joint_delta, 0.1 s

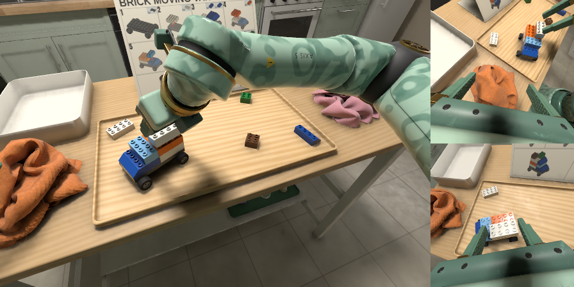R joints 108 32 -79 121 -150 100 35, 556 -44 122, 58 26 -77, 40 -92 -1, 65. L joints 109 65 -75 106 -93 83 -49, 562 233 149, 26 -56 -79, -91 -40 -1, 110. Torso joints 167. Base. Head -21 45. Camera 225 -29 380, 66 -25 -71, -35 -94 0

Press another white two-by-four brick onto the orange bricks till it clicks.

R500502499506498503503471 B500500500 E500501
